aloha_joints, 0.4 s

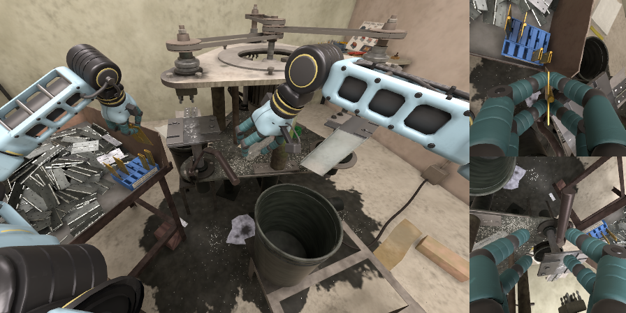R joints 110 -2 -89 67 112 -71 -70, 472 179 297, 9 44 -89, -78 59 21, 39, tips 19 -28 131, 19 28 131, -19 28 131, -19 -28 131. L joints 119 98 -94 111 -112 101 21, 401 562 278, 29 40 -87, 90 19 39, 0, tips 19 6 131, 19 -5 130, -19 -6 129, -19 6 130. Torso joints 518. Base. Head 29 40. Camera 127 43 572, 67 36 -65, 48 -88 0
[2.078, 1.718, -1.641, 1.939, -1.963, 1.760, 0.368, 0.00, 0.019, 0.006, 0.131, 0.019, -0.005, 0.130, -0.019, -0.006, 0.129, -0.019, 0.006, 0.130, 1.926, -0.042, -1.562, 1.169, 1.963, -1.232, -1.226, 0.35, 0.019, -0.028, 0.131, 0.019, 0.028, 0.131, -0.019, 0.028, 0.131, -0.019, -0.028, 0.131, 0.518, 0.000, 0.000, 0.000, 0.499, 0.701]

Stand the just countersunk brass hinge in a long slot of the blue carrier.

[1.948, 1.506, -1.667, 1.252, -1.895, 1.700, -0.298, 0.00, 0.019, -0.013, 0.119, 0.019, 0.023, 0.111, -0.019, 0.020, 0.113, -0.019, -0.021, 0.111, 1.927, -0.040, -1.561, 1.172, 1.964, -1.232, -1.226, 0.36, 0.019, -0.028, 0.131, 0.019, 0.028, 0.131, -0.019, 0.028, 0.131, -0.019, -0.028, 0.131, 0.518, 0.000, 0.000, 0.000, 0.500, 0.702]
